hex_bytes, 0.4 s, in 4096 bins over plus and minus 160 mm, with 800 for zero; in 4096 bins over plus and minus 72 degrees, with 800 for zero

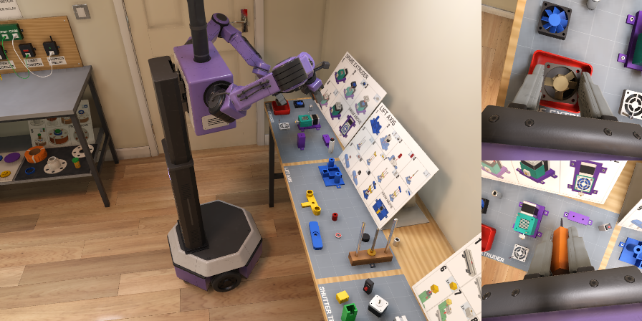R 288 885 1456, 38 89 25, 56 0 -83, 20. L 163 1053 1735, 50 87 8, 16 0 -99, 49. Base. Camera 1119, -3 64 77, 100 5 0

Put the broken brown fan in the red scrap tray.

800800800800800800FFF7677F79008087F5805968800800800
